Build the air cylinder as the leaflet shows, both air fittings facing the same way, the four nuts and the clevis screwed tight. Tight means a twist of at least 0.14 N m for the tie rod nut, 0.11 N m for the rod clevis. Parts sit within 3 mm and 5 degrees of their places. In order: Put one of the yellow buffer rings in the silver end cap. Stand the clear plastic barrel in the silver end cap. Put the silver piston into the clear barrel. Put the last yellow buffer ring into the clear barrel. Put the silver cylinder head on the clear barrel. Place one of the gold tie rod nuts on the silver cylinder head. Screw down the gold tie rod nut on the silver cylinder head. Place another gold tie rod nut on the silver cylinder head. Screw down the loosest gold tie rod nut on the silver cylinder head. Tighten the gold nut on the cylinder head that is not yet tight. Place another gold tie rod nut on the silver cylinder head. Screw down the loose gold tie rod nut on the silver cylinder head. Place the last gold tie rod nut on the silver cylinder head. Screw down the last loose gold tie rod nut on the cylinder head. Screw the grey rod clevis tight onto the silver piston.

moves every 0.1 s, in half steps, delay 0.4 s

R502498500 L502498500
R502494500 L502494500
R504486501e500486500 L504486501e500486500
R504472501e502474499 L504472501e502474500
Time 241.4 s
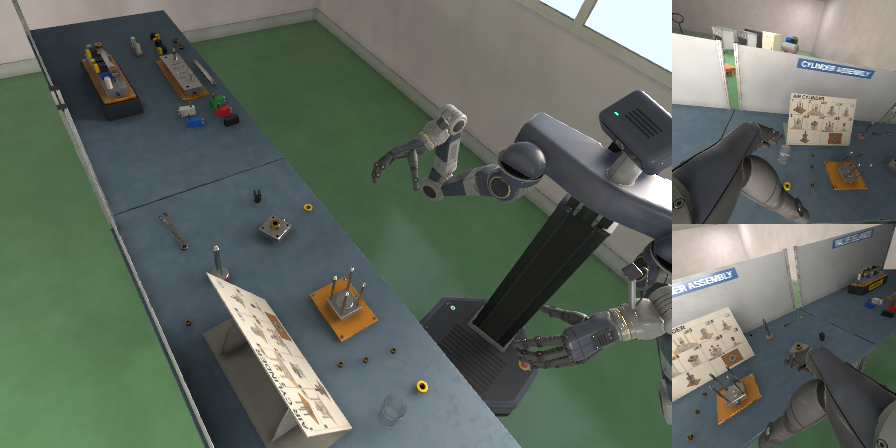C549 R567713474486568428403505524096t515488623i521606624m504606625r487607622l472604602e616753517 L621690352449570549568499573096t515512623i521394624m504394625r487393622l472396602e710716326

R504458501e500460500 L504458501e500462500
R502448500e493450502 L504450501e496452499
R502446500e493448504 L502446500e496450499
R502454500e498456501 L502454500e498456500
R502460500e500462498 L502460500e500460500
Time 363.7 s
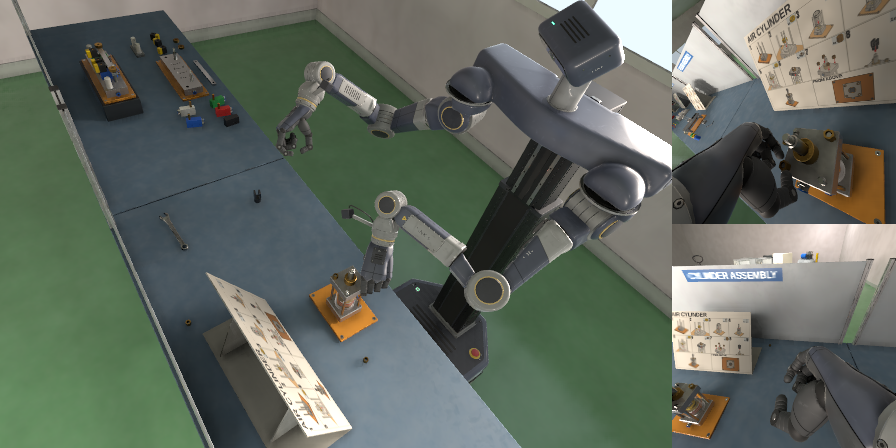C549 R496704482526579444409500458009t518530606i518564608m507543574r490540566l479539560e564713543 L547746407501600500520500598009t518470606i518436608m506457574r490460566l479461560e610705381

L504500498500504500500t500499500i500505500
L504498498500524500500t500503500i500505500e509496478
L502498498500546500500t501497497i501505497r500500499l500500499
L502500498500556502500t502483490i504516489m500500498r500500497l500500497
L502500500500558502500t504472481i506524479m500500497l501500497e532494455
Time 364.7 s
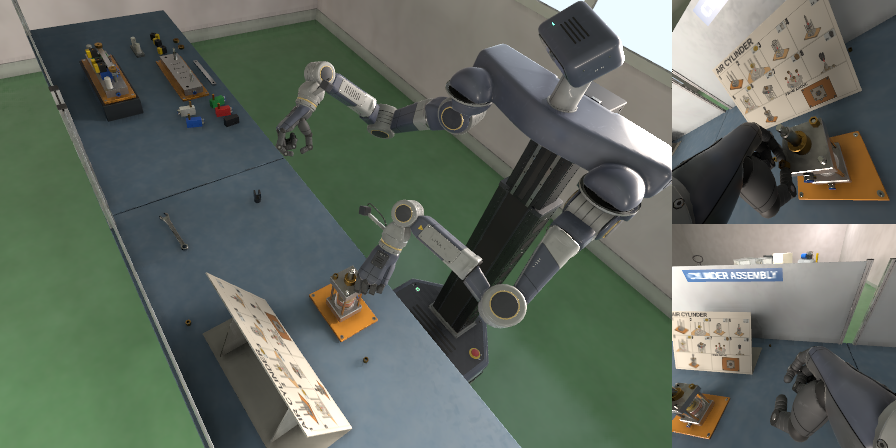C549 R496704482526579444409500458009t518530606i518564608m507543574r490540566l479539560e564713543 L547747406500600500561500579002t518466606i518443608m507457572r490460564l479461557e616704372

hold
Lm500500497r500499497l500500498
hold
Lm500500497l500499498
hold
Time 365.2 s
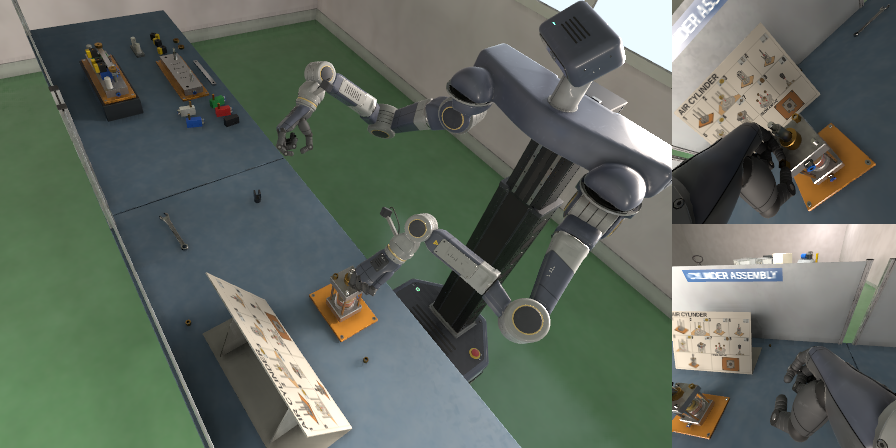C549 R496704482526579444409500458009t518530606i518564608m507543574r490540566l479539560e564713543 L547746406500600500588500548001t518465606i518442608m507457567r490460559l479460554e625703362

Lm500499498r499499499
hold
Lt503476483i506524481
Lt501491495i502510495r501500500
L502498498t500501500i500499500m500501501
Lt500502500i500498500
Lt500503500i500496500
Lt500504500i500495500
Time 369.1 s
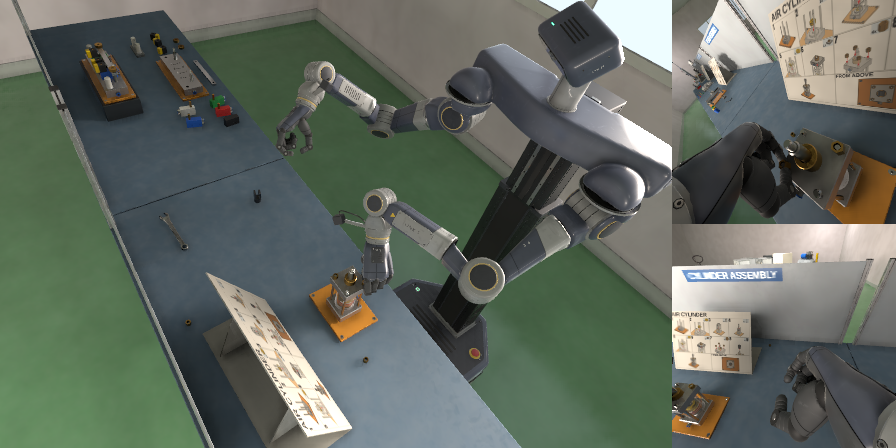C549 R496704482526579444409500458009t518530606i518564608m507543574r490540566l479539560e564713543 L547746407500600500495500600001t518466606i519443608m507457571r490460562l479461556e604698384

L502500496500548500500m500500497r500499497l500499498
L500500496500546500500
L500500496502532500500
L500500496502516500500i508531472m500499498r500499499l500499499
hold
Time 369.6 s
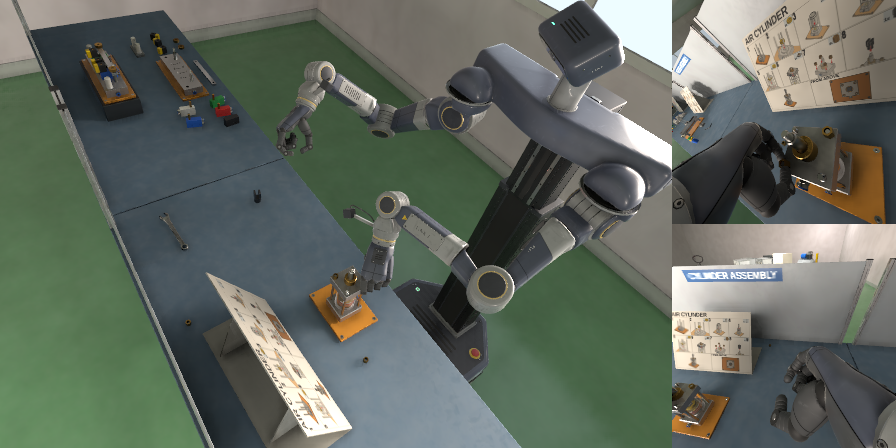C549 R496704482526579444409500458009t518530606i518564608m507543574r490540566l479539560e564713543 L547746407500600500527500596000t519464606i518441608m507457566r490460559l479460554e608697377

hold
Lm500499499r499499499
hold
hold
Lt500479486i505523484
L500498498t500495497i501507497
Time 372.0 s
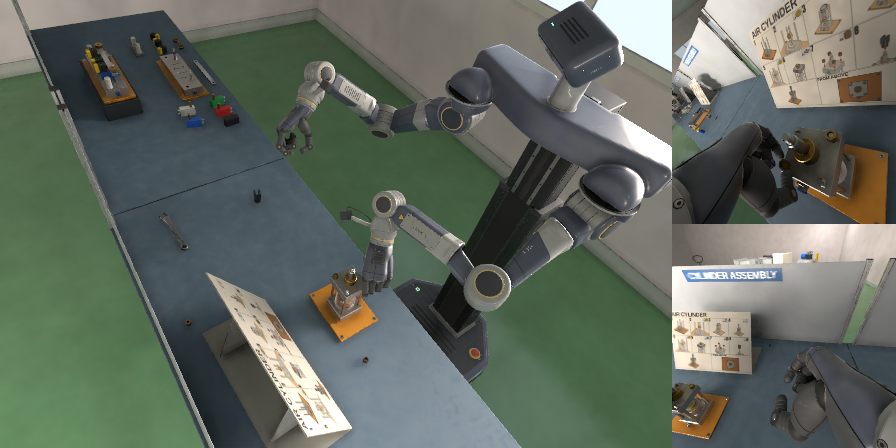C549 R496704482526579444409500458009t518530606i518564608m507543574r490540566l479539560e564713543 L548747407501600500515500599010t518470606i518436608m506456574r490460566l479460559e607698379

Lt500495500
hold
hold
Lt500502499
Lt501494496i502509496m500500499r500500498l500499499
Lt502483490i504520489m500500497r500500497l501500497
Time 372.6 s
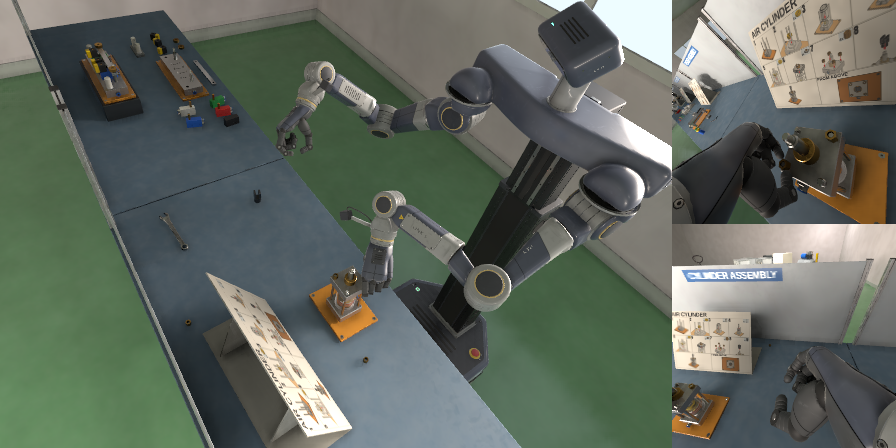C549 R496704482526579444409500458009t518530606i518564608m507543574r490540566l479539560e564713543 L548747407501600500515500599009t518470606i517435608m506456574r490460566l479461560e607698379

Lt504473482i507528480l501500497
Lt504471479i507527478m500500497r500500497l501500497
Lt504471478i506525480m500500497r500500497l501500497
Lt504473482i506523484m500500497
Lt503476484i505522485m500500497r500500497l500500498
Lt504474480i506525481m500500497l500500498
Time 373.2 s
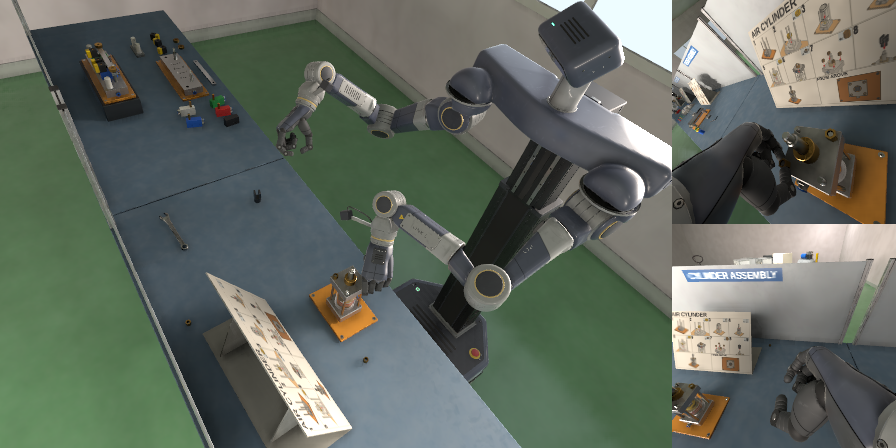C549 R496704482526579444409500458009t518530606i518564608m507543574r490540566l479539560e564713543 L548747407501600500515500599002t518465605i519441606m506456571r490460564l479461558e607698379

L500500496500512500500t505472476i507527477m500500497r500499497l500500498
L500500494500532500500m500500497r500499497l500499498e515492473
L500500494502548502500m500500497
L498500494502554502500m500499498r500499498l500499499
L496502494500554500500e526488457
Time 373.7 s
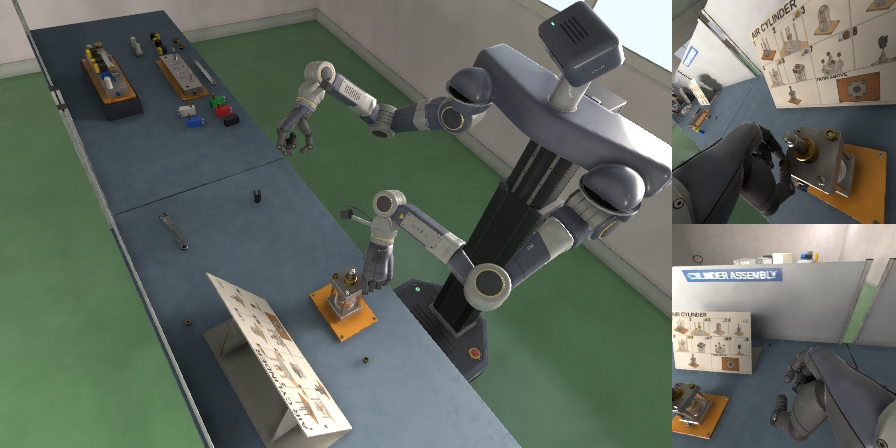C549 R496704482526579444409500458009t518530606i518564608m507543574r490540566l479539560e564713543 L548746407501600500517500599000t518464606i518440607m506456567r490460559l479461554e607698379

L494502496500554500500
R500500500 L494502496500542500500r499499499l500499499
L494502498502522500500
hold
hold
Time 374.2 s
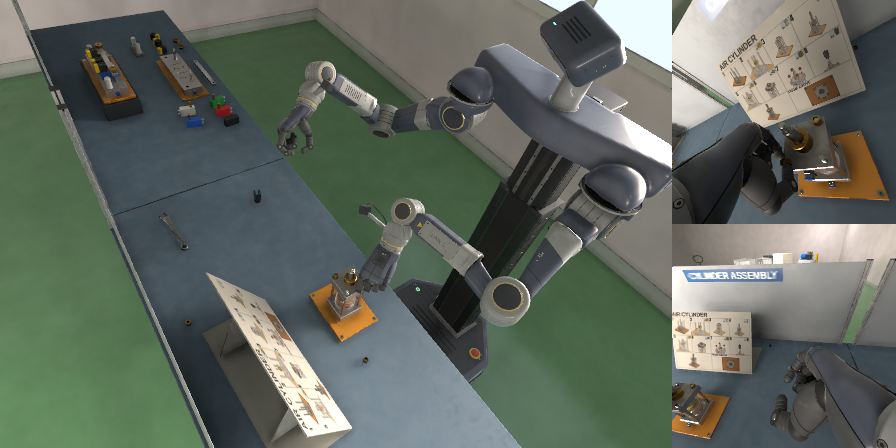C549 R497704482525579444409500458009t518530606i518564608m507543574r490540566l479539560e564713543 L548746407500600500558500582001t523463606i518440607m506455563r490458556l479460552e613696369

L494500502500502500500
hold
Lt498472476r500499500l500499500
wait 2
Lt498484489i503516490
L492498502t503500500i500501500r500501500l500501500
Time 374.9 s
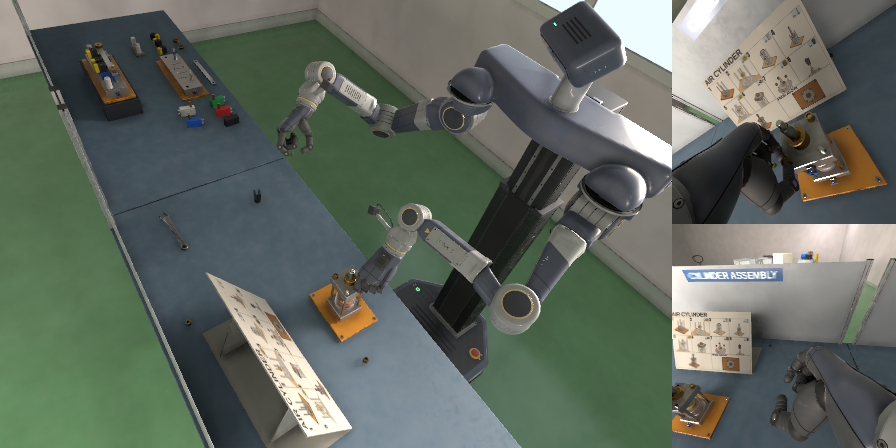C549 R496704482526579444409500458009t518530606i518564608m507543574r490540566l479539560e564713543 L548746406500600500569500573001t524464606i518440607m506455563r490458556l478459551e616695365

Lt503502500i500498500
Lt503502500i499496500
Lt503502499i499495500
Lt501502499
L506498498i500499500
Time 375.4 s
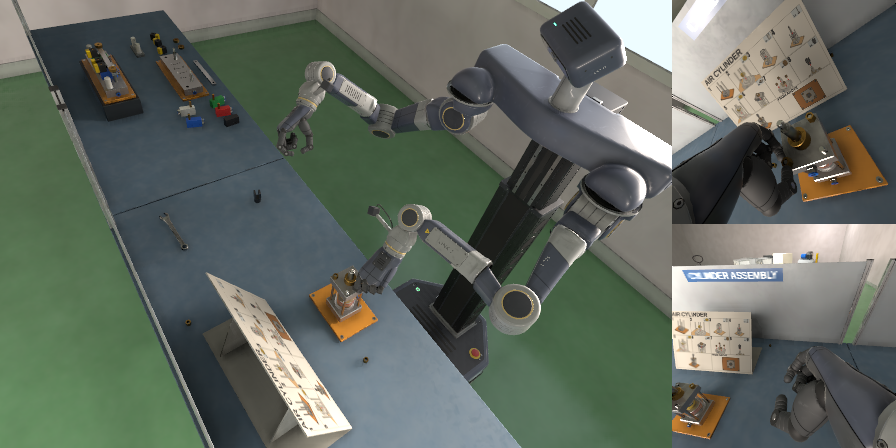C549 R496704482526579444409500458009t518530606i518564608m507543574r490540566l479539560e564713543 L548746406500600500569500573002t521465607i519441607m506455563r490457556l478458551e616695365

Lt499503500m500501503r500501502l501500501
R513506479504492502500t500497500i500502500 L506484498t496502500m500500506r500501506l501502503
R524522443514478507500 L506454496m500500506r500500505l501502505e496478492
R534534415520470511500 L517440477504500504500t496500500m500500506r500501503l500501503e517474471
R538536406519468513500 L538450446508500508500t497500500m500501505r500500502l500500502e558488445
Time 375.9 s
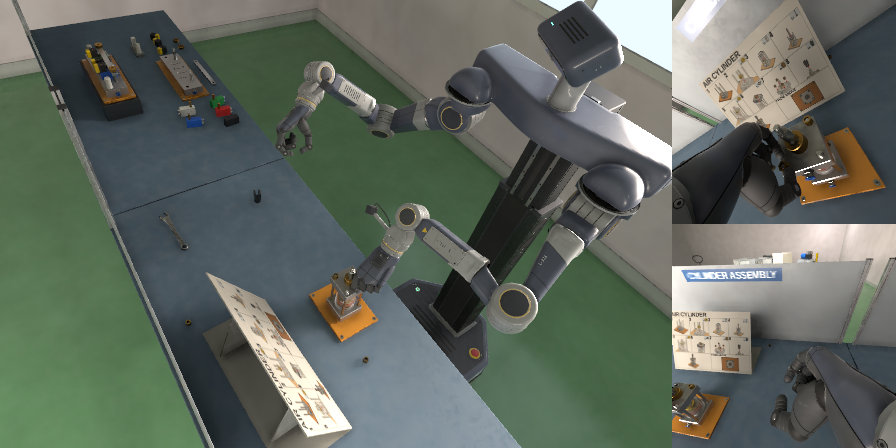C549 R496704482526579444409500458009t518530606i518564608m507543574r490540566l479539560e564713543 L547746406500600500569500572008t524469606i518436607m506455563r490458556l477459551e616695365

R542536406517468515500 L555462424512500511500m500501504r500500502l501500502e591502432
R544536408517466517500 L562468419513500513500m500500502r500500502l501500502e609506435
R542536410517466517500 L564468419511500513500m500500502r500500502e617506445
R540536412515468517500 L562470421511502513500r500500502l500500502e624506457
R540538412513468519500 L560470421511502513500m500500501r500500502e631508470
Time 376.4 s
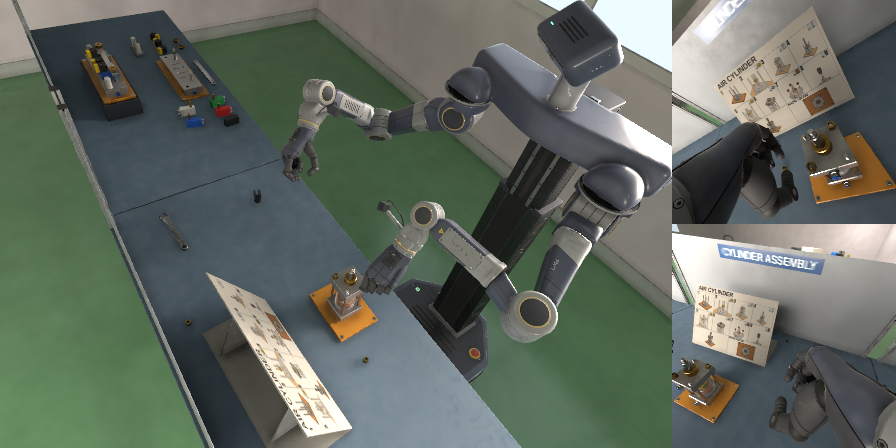C549 R503712465530588462421501439013t518527606i518566608m507543574r490540566l479539560e560713539 L552735399496600504569500572009t518470606i518436607m506457572r490459562l478461555e622692358

R542538412513468521500 L560470419511500513500l500500502e633508484
R542536412511468521500 L560470419514500511500r500501501e630508498
R542536412509468520500 L562470419514500511500e624508511
R542538412509468522500 L562470419511500513500e617508521
R540538416507468522500 L560470419511500513500e605508529
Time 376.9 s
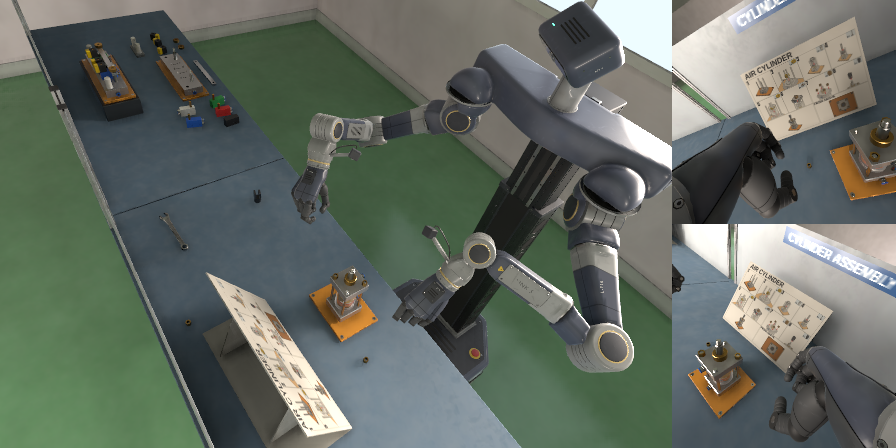C549 R514724441523596485444500417013t518527606i518566608m507543574r490540566l479539560e553713529 L568727377484598515570500572009t518470606i518436607m506457574r490459565l478461558e655693344

R535540427505472518500 L560470419511500513500e591506534
R526546447503480514500 L560470421511502513500e577506535
R517538469502488510500 L559472423511502513500e563508535
R509518488 L557470422513500513500
R502502500498498502500 L558470420513500513500
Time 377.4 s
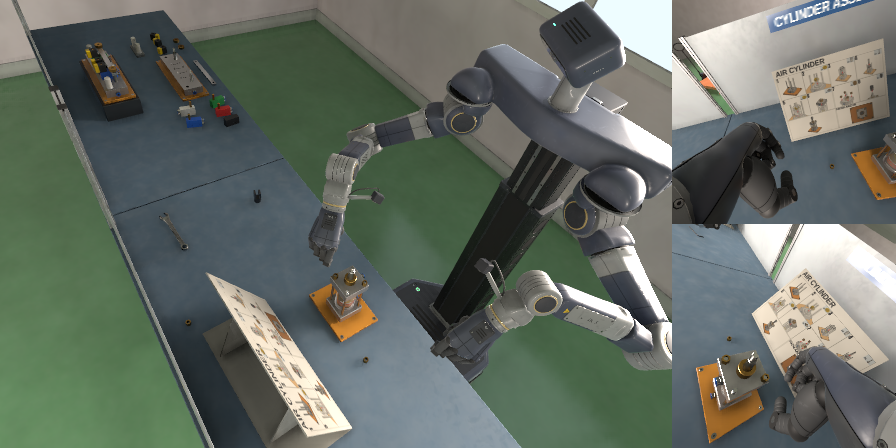C549 R524734417506600499472500404013t518527606i518566608m507543574r490540566l479539560e547711514 L584718354473593527570500571009t518470606i518436607m506457574r490460566l478461559e688695348

L558470420512502511500
L559472423512502511500e514498509
L559472423511500513500e508494502
L545478440508500510500e502494498
L521488473504500504500
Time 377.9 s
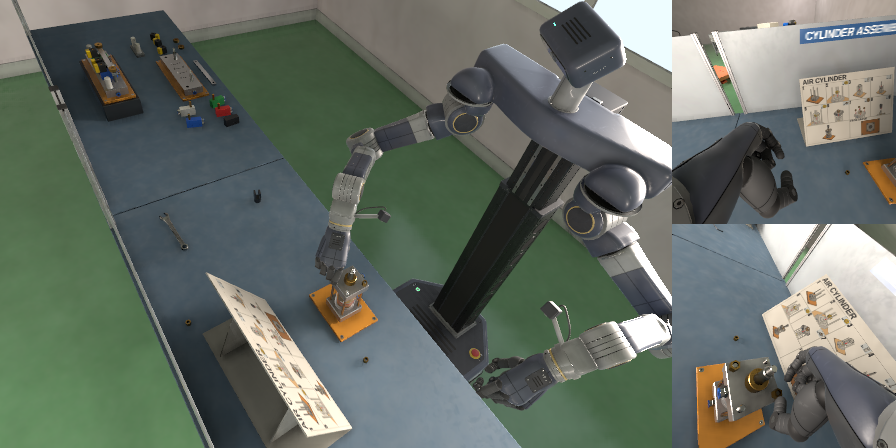C549 R527741411500600500480500402013t518527606i518566608m507543574r490540566l479539560e546712509 L599710332463585538571499571009t518470606i518436607m506457574r490460566l478461559e704698357

hold
R500500504
hold
hold
hold
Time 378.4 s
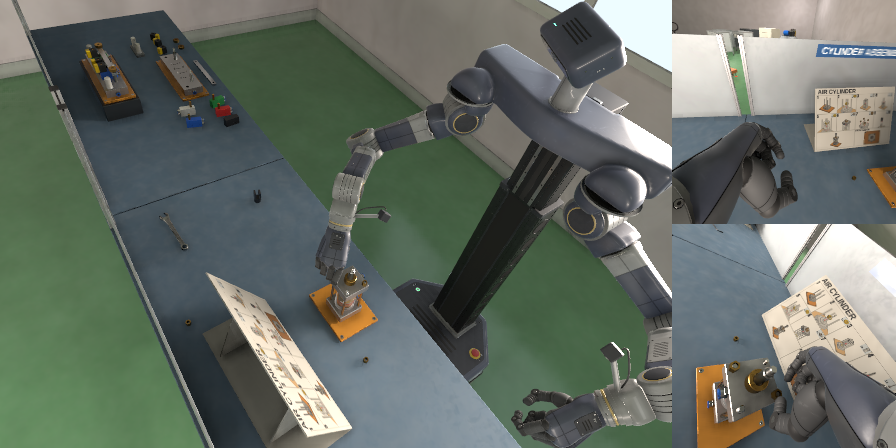C549 R527741411500600500480500402013t518527606i518566608m507543574r490540566l479539560e546712509 L610705317457579544571500570009t518470606i518436607m506457574r490460566l478461559e706697358

hold
hold
R500500504 L500498506
R500500506
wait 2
R500498502
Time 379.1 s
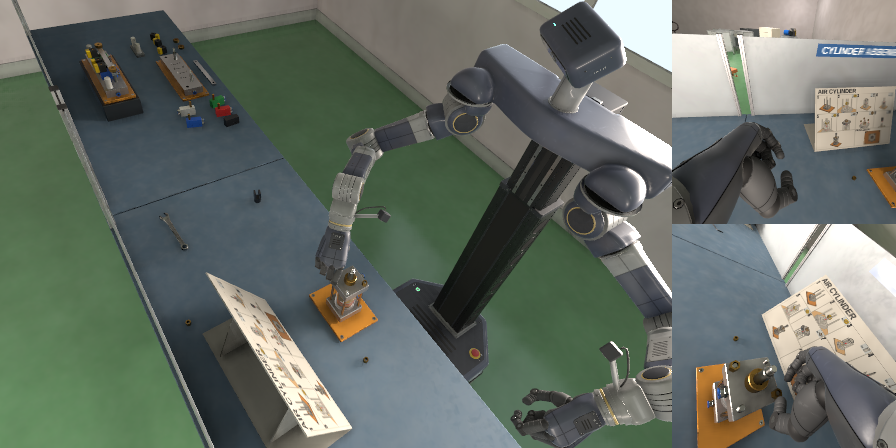C549 R527741411500600500480500402013t518527606i518566608m507543574r490540566l479539560e546712509 L610705318457579544571499570009t518470606i518436607m506457574r490460566l478461559e706697358

R500500502t500502500
R500508502t500506498i501494498m500500499r500500499l500500499
R500516502500500498500t500503500i500498500m499500500r500500499l500501500
R500520502t500508497i501492497m500500498r500500498l500501499
R502520500t500499501i500501501m500500501r500500501l500500501
R512512499r500500501
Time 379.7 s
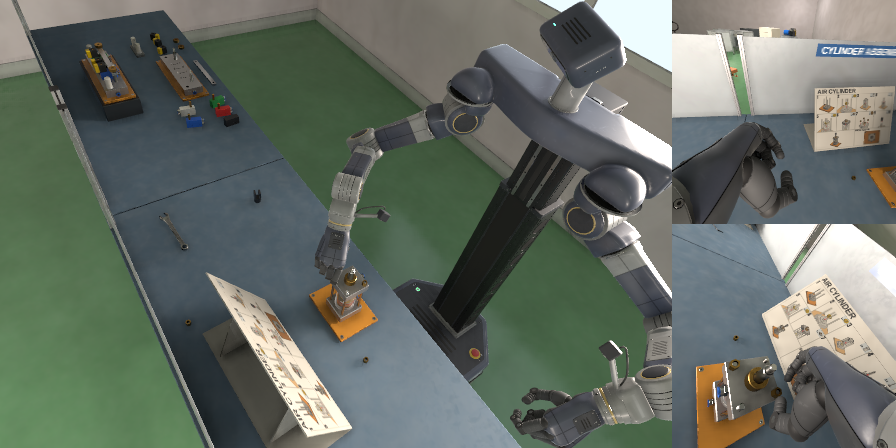C549 R526741411500600500480500402012t518528606i518566608m507543574r490540566l479539560e547712509 L609705318457579544571499570009t518470606i518436607m506457574r490460566l478461559e706697358

R524502499i499504502m500500501
R522500509
R507500520
R477498523
R455498514
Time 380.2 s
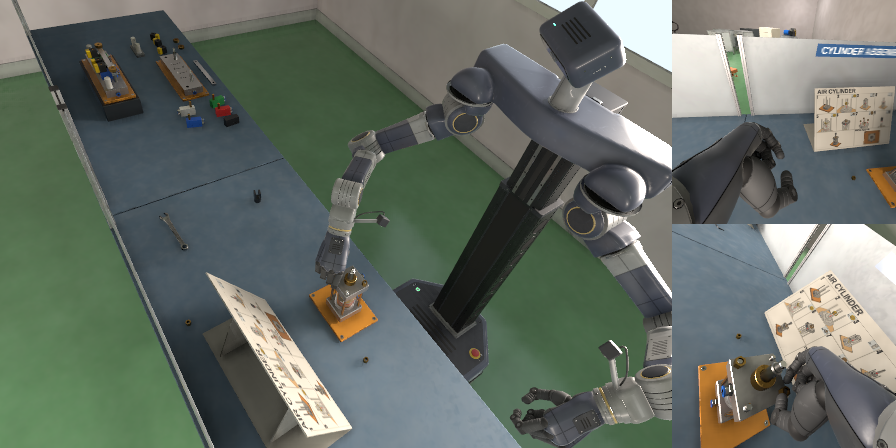C549 R528745411501600500480500402008t518531606i518563607m506543575r490540566l479539560e548715509 L609705318457579544571500570009t518470606i518436607m506457574r490460566l478461559e706697358

R452500492e481480485
R477500471i500498499e479480471
R517498471e493494476
R547498486e504508492
R548498510
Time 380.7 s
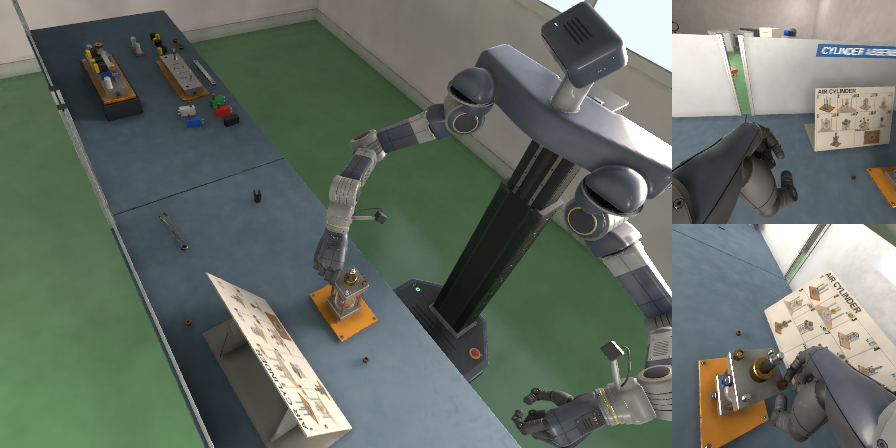C549 R524745413500600500480500402009t518530606i517565608m506543574r490540566l479539560e549715511 L610705318457579544571500570009t518470606i518436607m506457574r490460566l478461559e707697358

R535498528t508500500
R501498526t509501500
R461498516t502500500
R460502494t499500500
R483502479
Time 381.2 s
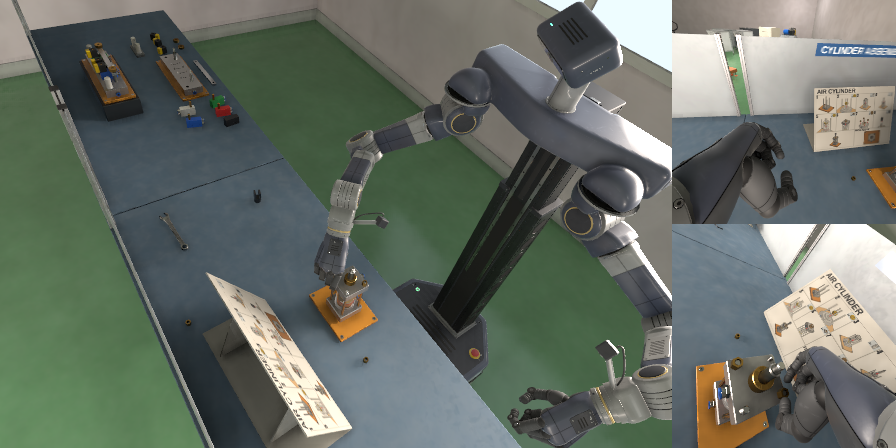C549 R528746410501600500480500402010t515529607i518564608m506543574r490540566l479539560e548714509 L608705318457579544571499570009t518470606i518436607m506457574r490460566l478461559e706697358

R519498479
R546498490
R546498508
R531498521t508500500
R487498525e501496518
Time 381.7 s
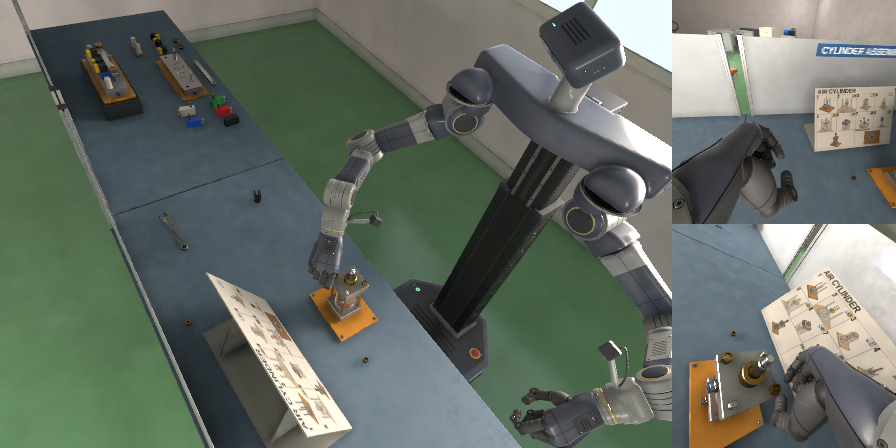C549 R523746410501600500480500402009t517530607i518564608m506543574r490540566l479539560e547713508 L609705318457579544571499570009t518470606i518436607m506457574r490460566l478461559e706697358

R459500516t501501500e490484508
R460502496
R483502477t499500500
R521498477
R546496490
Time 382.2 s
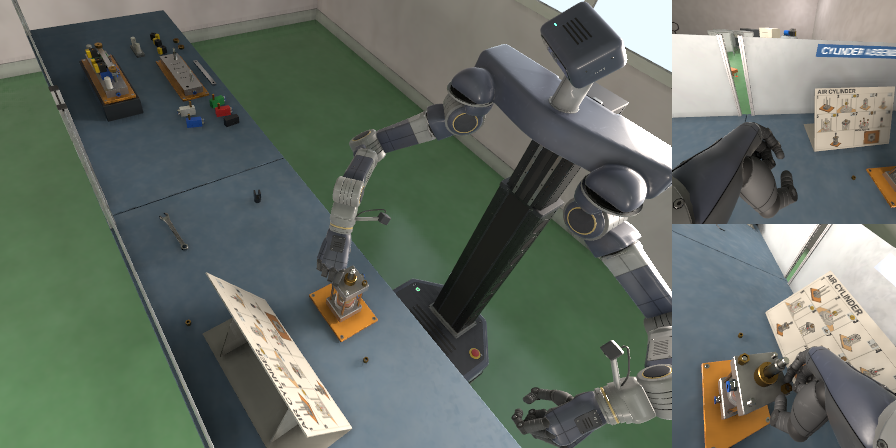C549 R527745413500600500480500402010t518529607i517565608m506543574r490540566l479539560e549715511 L610705318457579544571500571009t518470606i518436607m506457574r490460566l478461559e707697358

R546498508
R529498521t506502499
R485498525t502501499
R457500516
R460500496
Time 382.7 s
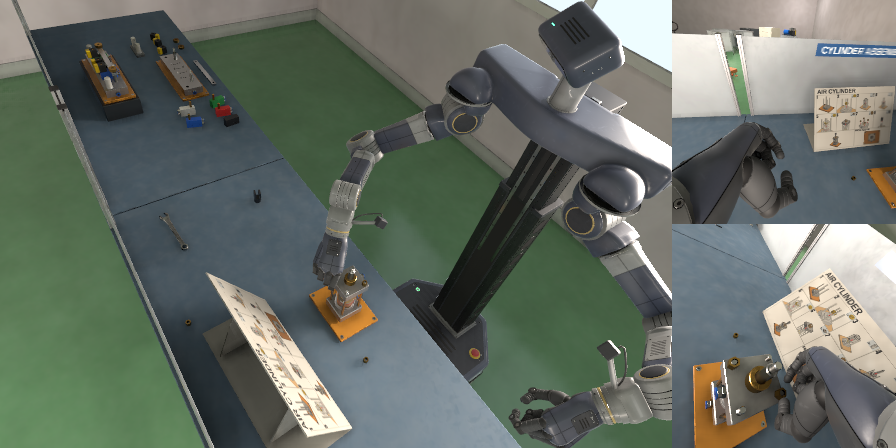C549 R527746410501600500480500402010t514528607i518564608m506543574r490540566l479539560e547714508 L609705318457579544571499570009t518470606i518436607m506457574r490460566l478461559e706697358

R485500479
R521498477e493494484
R545498486
R540498500t502501500
R526500509t506502499
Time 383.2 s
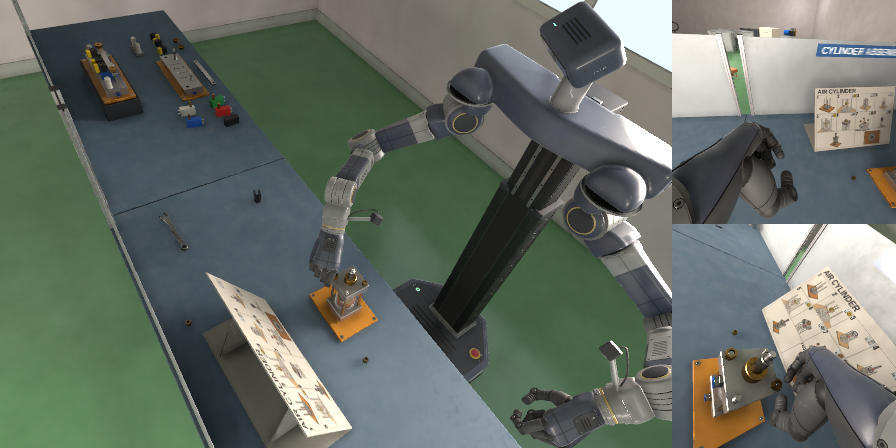C549 R523746411501600500480500402009t518530606i518564608m506543574r490540566l479539560e548714510 L609705318457579544571499570009t518470606i518436607m506457574r490460566l478461559e706697358

R498498510t504502499
R484498507t501500500
R486500505
R494500506t499500500
Rt499500500
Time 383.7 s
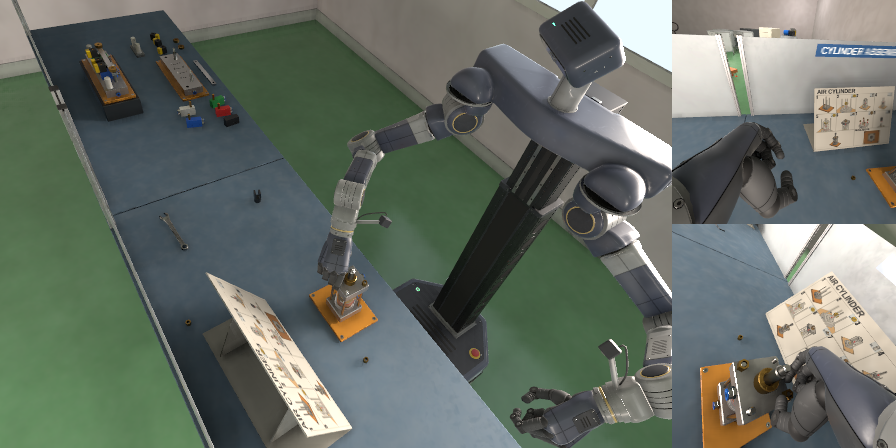C549 R529746410500600500480500402009t517530606i518564608m506543574r490540566l479539560e548714509 L610705318457579544571500570009t518470606i518436607m506457574r490460566l478461559e706697358

hold
hold
R500500502
hold
hold
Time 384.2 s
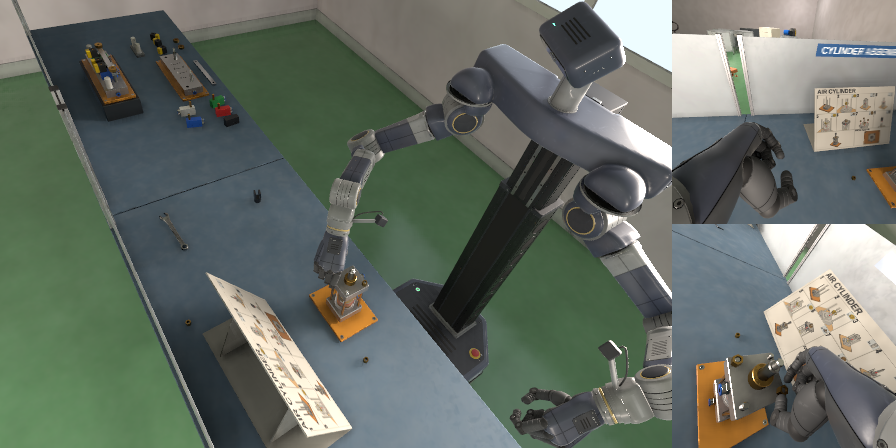C549 R526746411501600500480500402009t518530606i518564608m506543574r490540566l479539560e548714510 L609705318457579544571499570009t518470606i518436607m506457574r490460566l478461559e706697358

R502500502500472500500
R504500502500444500500
R502500502498434500500
R502500500498432500500
R502500500500434500500
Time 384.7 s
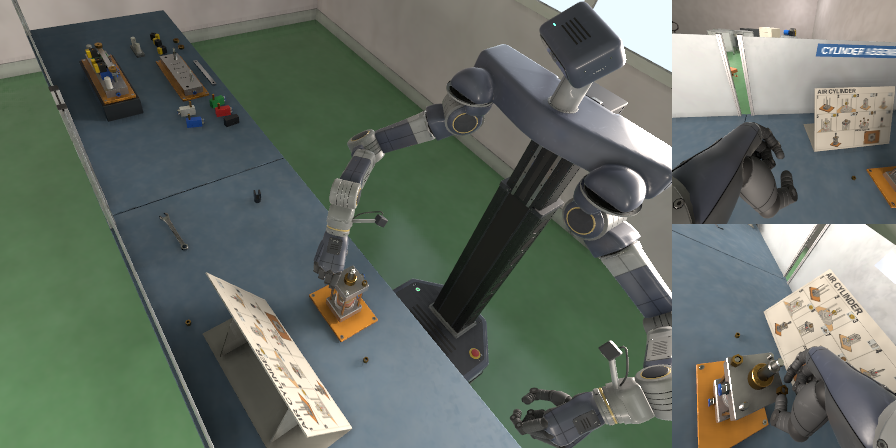C549 R526746411501600500483500402009t518530606i518564608m506543574r490540566l479539560e548714510 L609705318457579544571499570009t518470606i518436607m506457574r490460566l478461559e706697358

R502500502500438500500
R502500502498462500500e487478473
R502500502498486500500
hold
hold
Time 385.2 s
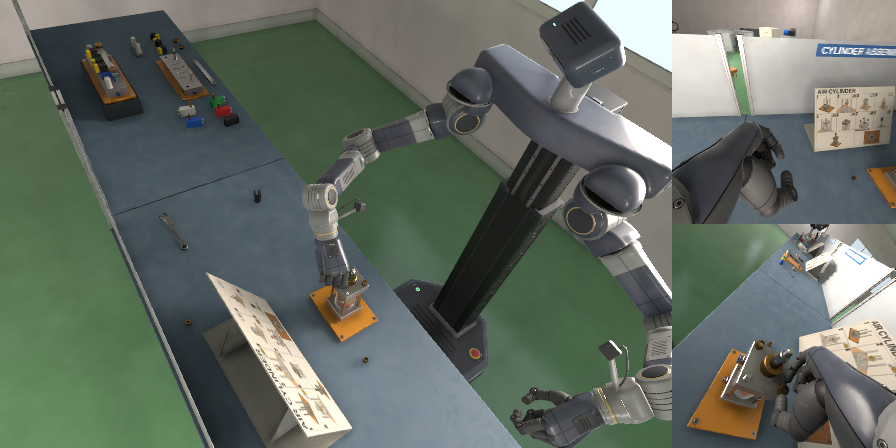C549 R527746410501600501543500410009t518530606i518564608m506543574r490540566l479539560e543708503 L609705318457579544571499570009t518470606i518436607m506457574r490460566l478461559e706697358

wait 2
Rt500505500i501495500
hold
Ri501495500
Rt500498500i500495500
Ri500495500
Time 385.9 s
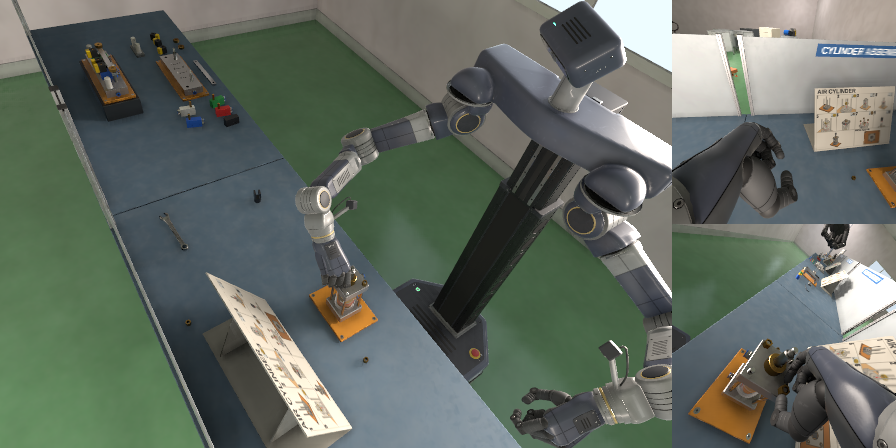C549 R527746410501600500553499415009t518530606i518564608m506543574r490540566l479539560e541705500 L609705318457579544571500570009t518470606i518436607m506457574r490460566l478461559e706697358

Ri500499500
Rt501512494i502490493m500500498r500500498l500500498
Rt503525485i505480484m500500497r500500497l501500497
R500498504t505532477i507474477m500500497
Rm500500497r500500497l501501497
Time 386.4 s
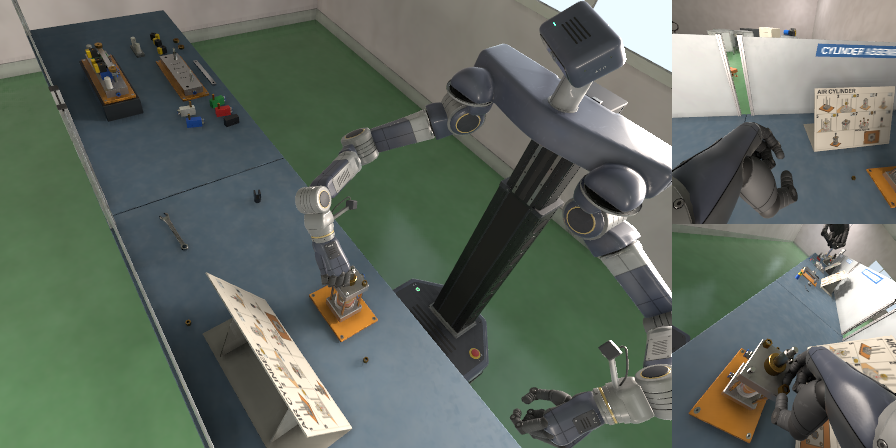C549 R527746410501600500553499415004t517531607i518558608m506543574r490540566l479539560e541705500 L609705318457579544571500570009t518470606i518436607m506457574r490460566l478461559e706697358

Rt505532476i508472475m500500497r500500497
Rm500500497l500500498
R502500502500512500500i508471474m500500497r500500497l500500498
R502500502500534500500
R500500502502550500500t505530475m500500497r500501497l500501498
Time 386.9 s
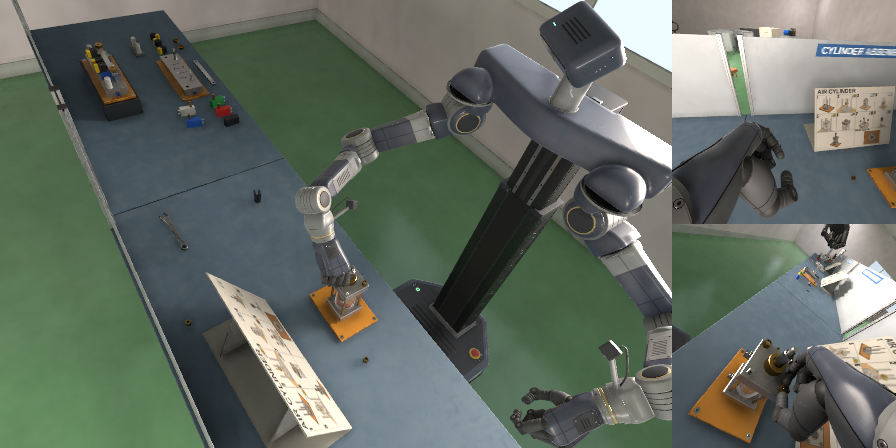C549 R527746410501600500553499415001t518534607i519557608m507543571r490540563l479539557e541705500 L609705318457579544571499570009t518470606i518436607m506457574r490460566l478461559e706697358

R500500502502556500500
R500500502500556500500m500500497r500501498l500501498
R500500502500556500500e511514525
R500500502500554500500
R500500500500554500500i508470473m500501499r499501499l500501499
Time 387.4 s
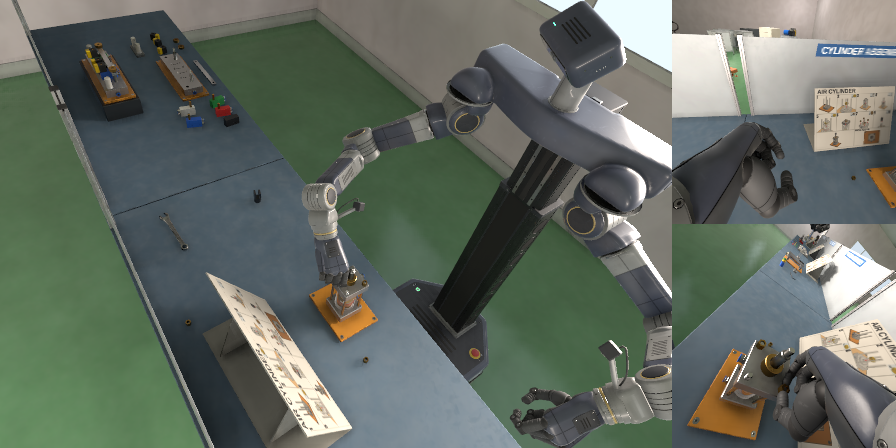C549 R527746411501600500534500406001t517535607i518558608m507543567r490540559l479540554e543708504 L609705318457579544571500570009t518470606i518436607m506457574r490460566l478461559e706697358

R500498500502542500500
R500500500502522500500
Rm500501499r500501499
hold
hold
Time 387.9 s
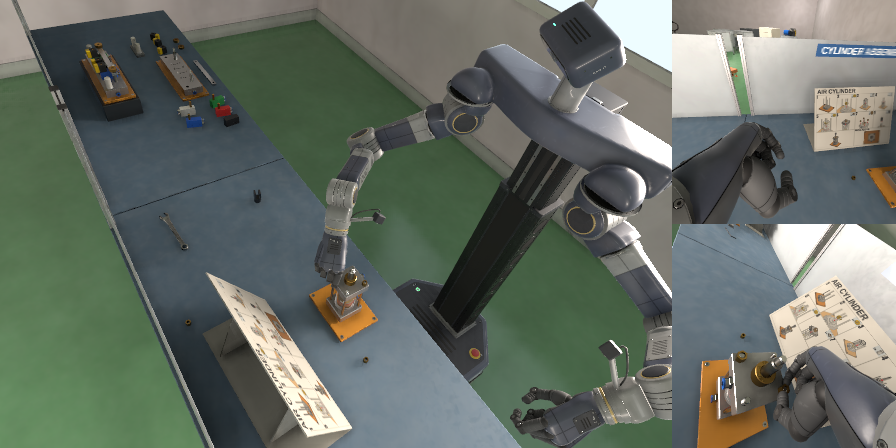C549 R526746411501600499482499402001t517535607i518558608m507544564r490541557l478541552e547713510 L609705318457579544571500570009t518470606i518436607m506457574r490460566l478461559e706697358

hold
R500498500t503517489i504482489
Rt499500500i500499500
Rt500499500i500502500
Rt500497500i500504500
Rt501497499i500505500
Rt500495500i499505500m500499503r500499502l500499501
